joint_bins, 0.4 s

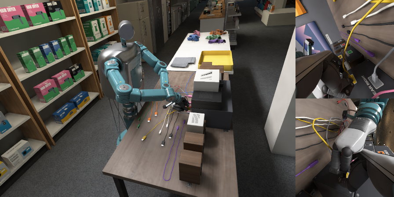R joints 81 53 -89 87 106 -33 -89, 601 -233 108, 62 -1 -79, -6 100 -6, 6, tips 17 32 107, 19 61 108, 7 45 62. L joints 66 -16 -89 54 -14 -30 3, 580 -239 112, 93 -6 -35, 7 100 0, 0, tips 16 -36 106, 19 -54 109, 7 -45 62. Torso joints 301. Base. Camera 740 -1224 830, -34 78 -52, 94 33 -12

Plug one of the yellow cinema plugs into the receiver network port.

127 135 127 138 123 131 133 0 128 128 128 128 128 128 128 128 128 125 131 127 139 126 119 127 0 128 128 128 128 128 128 128 128 128 128 128 128 128
